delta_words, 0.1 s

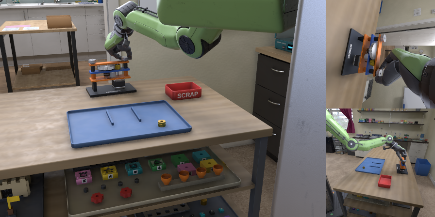R -141 259 1212, 34 71 62, -92 12 37, 11, tips 16 30 124, 15 67 125, 6 45 63, -10 43 56. Base. Camera 1245, 0 36 93, 100 1 0

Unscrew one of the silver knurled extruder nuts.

R away 1 tipnear 5 cw 6 tipleft 2 open 2t500497500i500500500m500499501r500499500 B500500500
